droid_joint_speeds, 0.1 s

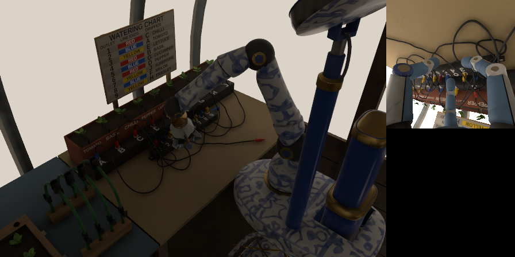R joints -7 22 30 114 -42 60 31, 451 125 131, 19 -38 -91, 86 51 -3, 44, tips 0 -30 146, 26 15 147, -26 15 147. Torso joints 489. Base. Camera -322 887 1037, 55 -57 -62, -73 -68 -1

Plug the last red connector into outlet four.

[0.28, -0.10, -0.16, 0.40, -0.05, 0.10, -0.58, 0.69, 0.000, 0.000, 0.000, 0.000, 0.000, 0.000, 0.000, 0.000, 0.000, 0.000, 0.000, 0.000, 0.00]
